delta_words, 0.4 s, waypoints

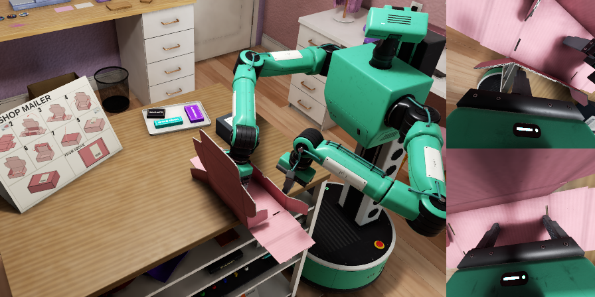R 60 987 971, -15 98 -10, -55 0 84, 96. L 237 939 920, -17 98 4, -76 -16 63, 0. Base. Camera 1864, 2 64 77, 100 -3 0

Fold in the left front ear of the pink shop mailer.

R right 1 down 16 away 1 ccw 1 open 1 L right 50 down 42 near 20 tipaway 7 ccw 9 tipright 8 B500500500
